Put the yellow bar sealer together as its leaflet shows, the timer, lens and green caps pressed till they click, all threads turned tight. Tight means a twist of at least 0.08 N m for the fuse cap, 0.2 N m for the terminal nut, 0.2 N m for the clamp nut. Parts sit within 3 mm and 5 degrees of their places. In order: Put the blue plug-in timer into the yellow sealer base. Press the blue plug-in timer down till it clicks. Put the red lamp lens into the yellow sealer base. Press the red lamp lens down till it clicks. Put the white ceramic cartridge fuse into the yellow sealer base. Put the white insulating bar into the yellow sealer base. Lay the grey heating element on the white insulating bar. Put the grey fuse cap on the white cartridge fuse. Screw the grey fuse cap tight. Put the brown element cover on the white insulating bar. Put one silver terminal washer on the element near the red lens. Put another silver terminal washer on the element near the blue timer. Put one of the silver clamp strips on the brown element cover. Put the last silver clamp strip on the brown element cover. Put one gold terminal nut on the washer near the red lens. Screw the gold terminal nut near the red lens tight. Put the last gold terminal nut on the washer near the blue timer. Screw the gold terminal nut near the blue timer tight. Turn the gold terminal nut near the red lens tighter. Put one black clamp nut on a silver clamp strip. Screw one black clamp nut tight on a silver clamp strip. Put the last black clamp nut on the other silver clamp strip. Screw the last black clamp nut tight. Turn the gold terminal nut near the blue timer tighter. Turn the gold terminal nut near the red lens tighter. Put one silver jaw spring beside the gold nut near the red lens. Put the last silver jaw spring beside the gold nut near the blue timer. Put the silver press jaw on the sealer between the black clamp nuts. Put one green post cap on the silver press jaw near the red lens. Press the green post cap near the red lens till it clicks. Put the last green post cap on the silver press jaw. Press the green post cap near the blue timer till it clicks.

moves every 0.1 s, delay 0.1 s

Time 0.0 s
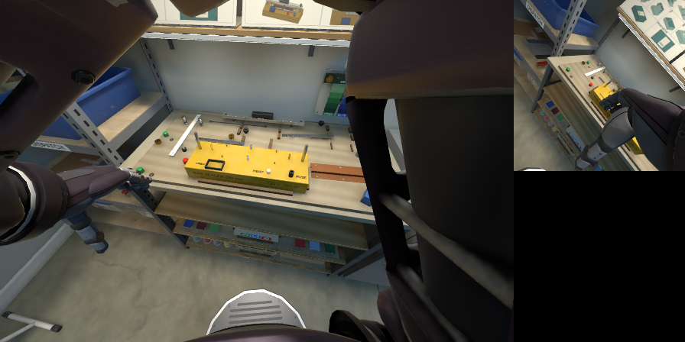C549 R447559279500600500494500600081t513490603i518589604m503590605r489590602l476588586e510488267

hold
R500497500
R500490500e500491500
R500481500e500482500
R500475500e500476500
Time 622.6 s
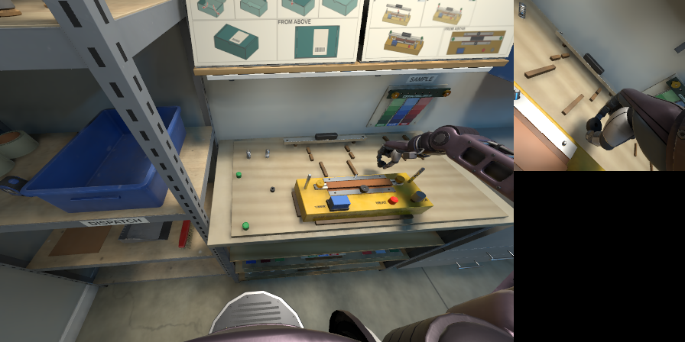C549 R610607350501600500478500597012t514522604i513554605m506538552r491536547l482535543e612555262

R473491489500480501500
R473491489499480500500
R472491489499480500500
R472491489500479500500
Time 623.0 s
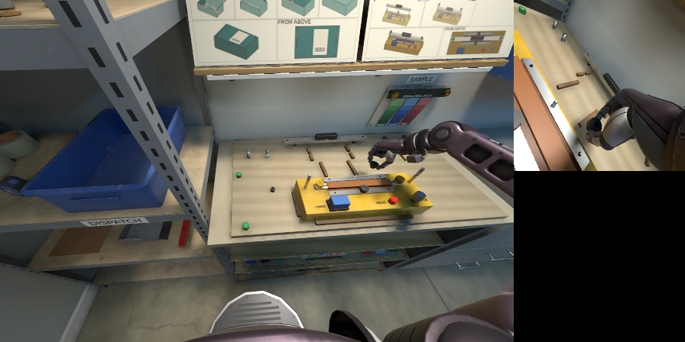C549 R600604346501600500452500588012t514522604i513554605m506538552r491536547l482535543e612554261

R472491489500479500500
R473492488500480500500
R474493489499481501500
R475495490499482501500
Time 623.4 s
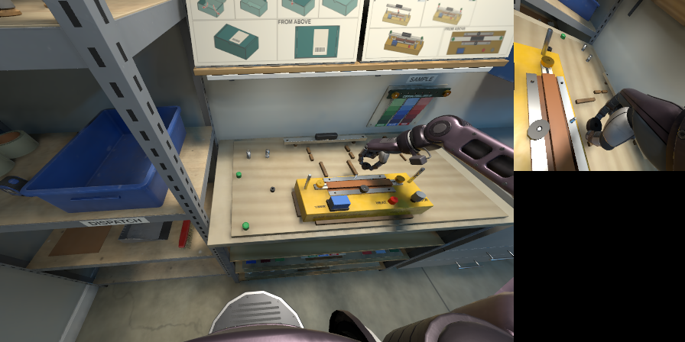C549 R589601342500600500430500571012t514522604i513554605m506538552r491536547l482535543e612554261

R480502493500485500500
R485508495500490500500
R492508497500495500500
hold
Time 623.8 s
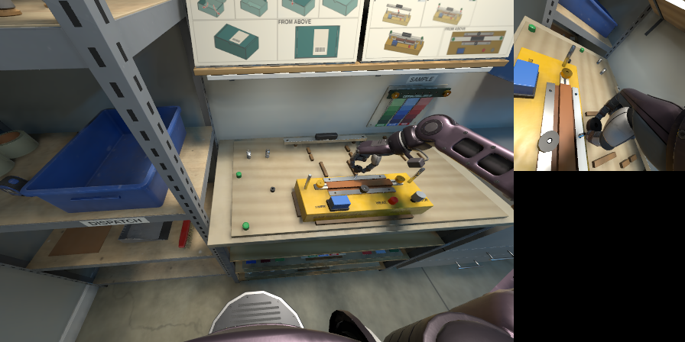C549 R584603340500600500420500560012t514522604i513554605m506538552r491536547l482535543e612555263

hold
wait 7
R499500499
R500501499
R502502498
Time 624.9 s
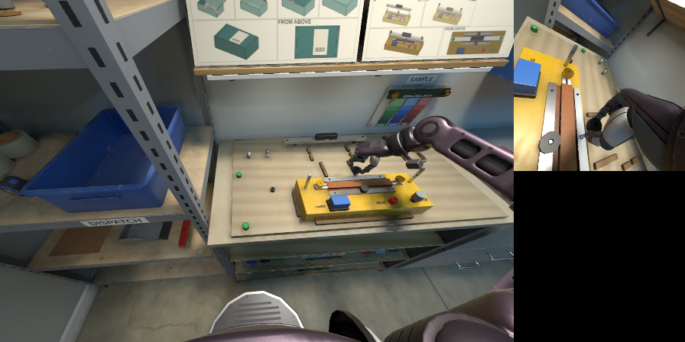C549 R584603340500600500420500560012t514522604i513554605m506538552r491536547l482535543e612555263

R503503498
R503503498
R503503499
R503503499
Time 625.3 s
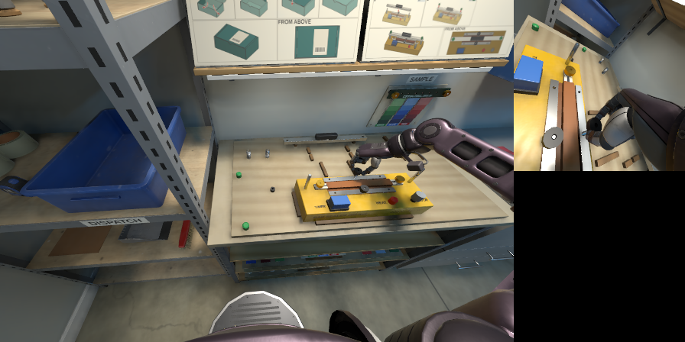C549 R585605339500600500420500560012t514522604i513554605m506538552r491536547l482535543e612555262

R501503499
R500503499
R499503499
R499503500
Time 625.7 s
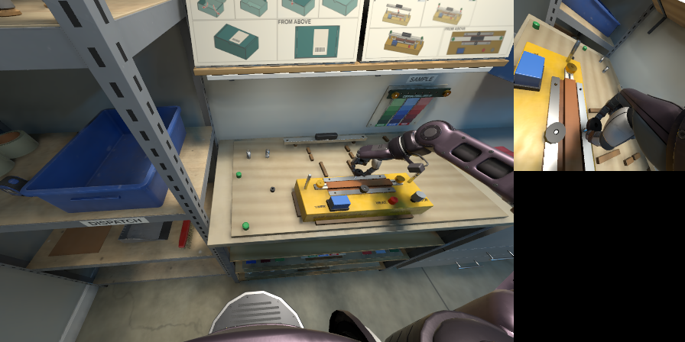C549 R586606339500600500420500560012t514522604i513554605m506538552r491536547l482535543e612556262

R499503500
R499503499
R499503499e500498502
R499503499e500497501
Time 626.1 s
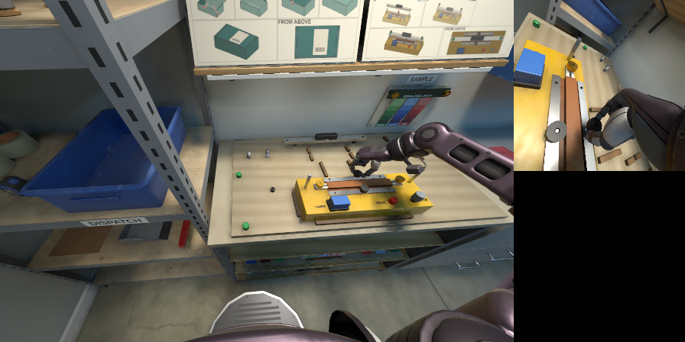C549 R586608339500600500420500560012t514522604i513554605m506538552r491536547l482535543e612556262

R499503500
R498503499
R498502499
R499499499
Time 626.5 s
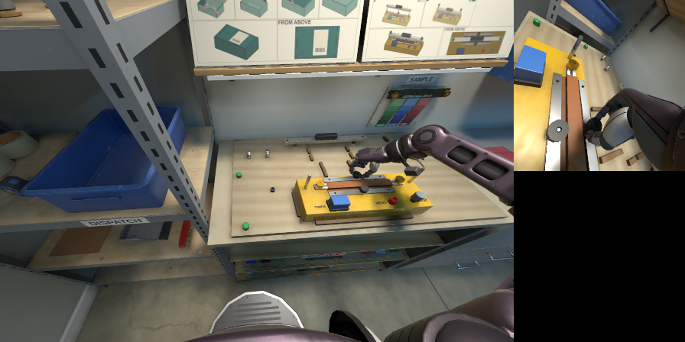C549 R586609339500600500420500560012t514522604i513554605m506538552r491536547l482535543e612556262

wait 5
Rt501512497i502488497
Rt501504499i501496499m500500501r500500501l500500501
Rt500495500i500505500m500500502r500499502
Rt498495500i502504500l500499502
Rt493497500i507502500m500500502r500499502
Rt487502500i511498500m500500502
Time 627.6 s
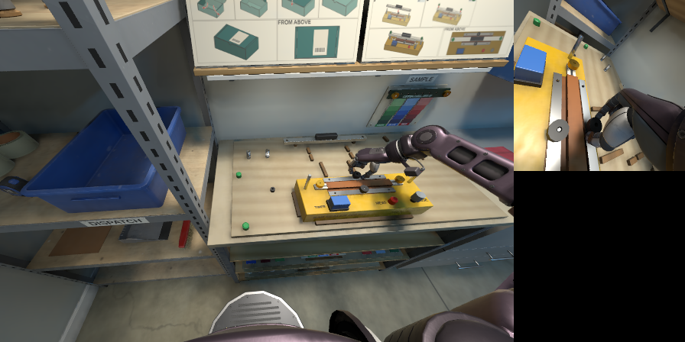C549 R586609339500600500420500560017t513519604i514558605m506538554r491535549l481535545e612556262

Rt486506500i513494500r500500502l501500501
Rt491508500i508493500m500500502l501500501
Rt499509500i501491499
Rt507511499i495489497l500500501
